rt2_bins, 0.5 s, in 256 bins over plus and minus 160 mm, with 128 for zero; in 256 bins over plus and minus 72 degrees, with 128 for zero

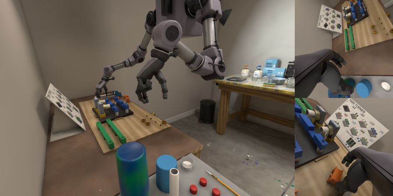R 433 -523 88, 0 0 -100, 94 35 0, 57, tips 15 11 124, 24 83 126, 5 83 125, -11 40 66, -27 38 59. L 450 342 298, 4 38 -93, -52 80 30, 65, tips 15 -7 125, 24 -86 125, 5 -87 125, -11 -40 66, -27 -37 60. Base. Camera 728 750 466, -49 -81 -32, -85 53 -5

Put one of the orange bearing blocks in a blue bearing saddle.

0 129 129 101 128 129 128 159 128 136 128 128 120 128 128 120 128 128 128 128 128 128 128 128 128 128 128 128 128 83 128 128 128 128 128 128 128 128 128 128 128 128 128 128 128 128 128 128
